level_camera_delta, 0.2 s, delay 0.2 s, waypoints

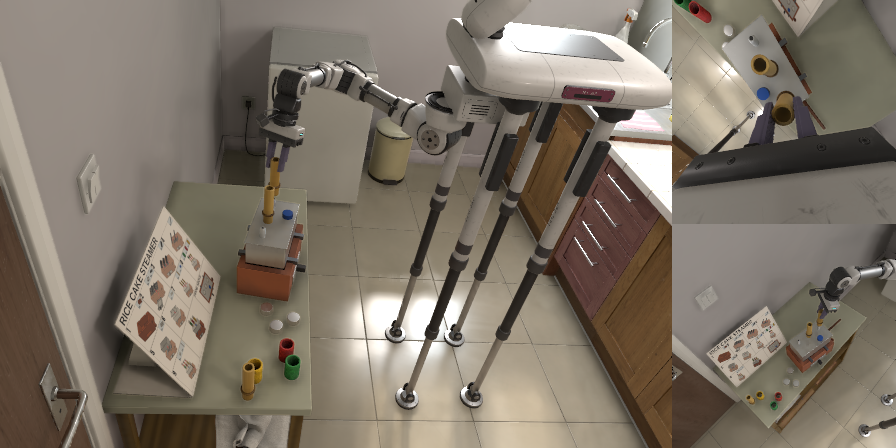R -73 778 1200, -12 96 -24, -90 0 44, 26. Base. Camera 1113, 8 62 78, 99 -12 0

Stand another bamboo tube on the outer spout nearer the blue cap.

R499508501500500500498 B500500500
